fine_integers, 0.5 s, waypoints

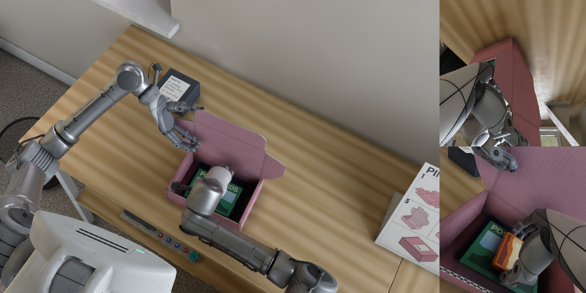R 532 47 43, 1 7 -100, 100 1 1, 69, tips 11 6 133, 25 92 135, 6 93 134, -12 93 132. L 614 138 212, 13 -99 0, 38 5 92, 104, tips 9 12 132, 25 -115 134, 6 -115 134, -11 -116 130. Base. Camera 1 -203 1323, 46 20 -87, 45 -89 3
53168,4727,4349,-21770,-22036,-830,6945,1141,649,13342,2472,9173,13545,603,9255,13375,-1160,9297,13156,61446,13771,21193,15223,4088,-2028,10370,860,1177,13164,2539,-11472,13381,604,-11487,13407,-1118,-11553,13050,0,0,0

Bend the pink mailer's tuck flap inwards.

52938,4632,2678,-21731,-21994,-732,5433,1341,3751,13042,2373,7589,13449,605,8459,13467,-1150,8918,13155,60590,13889,21333,15514,2642,-48,9040,1056,155,13349,2468,-10187,13469,604,-10319,13484,-1114,-10247,13127,14,-9,-2
